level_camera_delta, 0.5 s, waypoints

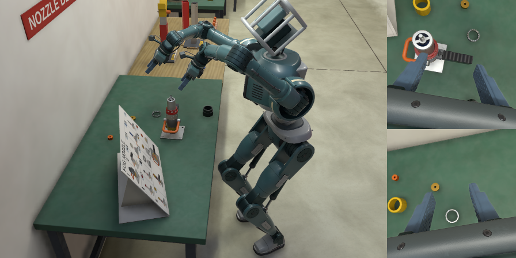R -233 853 1678, -64 77 4, 5 -1 100, 52. L -61 859 1529, -56 83 7, 13 0 99, 70. Base. Camera 1114, -1 59 80, 100 1 0

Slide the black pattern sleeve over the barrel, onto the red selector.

R500500500 L589594577504570506500 B500500500
